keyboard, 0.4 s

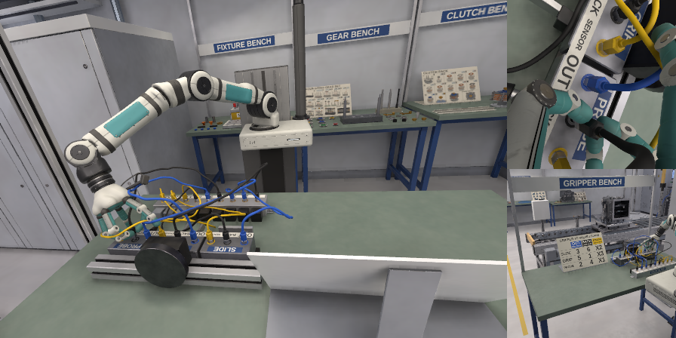R -368 384 501, 42 86 -29, -56 -1 -83, 9, tips 0 -12 132, 90 -29 144, 7 9 132, -5 13 133, -89 -29 145. Base. Camera 473, -4 41 91, 99 11 0

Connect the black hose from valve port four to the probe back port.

> a2 f5 w1 x9
